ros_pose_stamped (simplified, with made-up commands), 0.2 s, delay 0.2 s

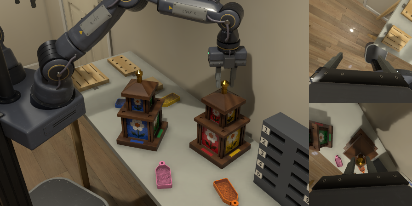R 313 -705 275, 0 0 -100, 58 -81 0, 33. L 401 382 334, 0 0 -100, 0 -100 0, 110. Base. Camera -635 -1119 885, 67 49 -56, 57 -82 -4
right_pose: {position: {x: 0.3128, y: -0.7046, z: 0.2748}, orientation: {x: -0.952, y: -0.305, z: -0.002, w: 0.002}}
right_gripper: {position: 0.0327}
left_pose: {position: {x: 0.4005, y: 0.3819, z: 0.3343}, orientation: {x: -1.000, y: 0.000, z: 0.001, w: 0.000}}
left_gripper: {position: 0.1100}
base: {forward: 0.0000, left: 0.0000, turn_left: 0.000}

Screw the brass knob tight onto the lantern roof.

right_pose: {position: {x: 0.3131, y: -0.7044, z: 0.2750}, orientation: {x: -0.835, y: -0.550, z: 0.001, w: 0.000}}
right_gripper: {position: 0.0177}
left_pose: {position: {x: 0.4007, y: 0.3818, z: 0.3344}, orientation: {x: -1.000, y: 0.000, z: 0.001, w: 0.000}}
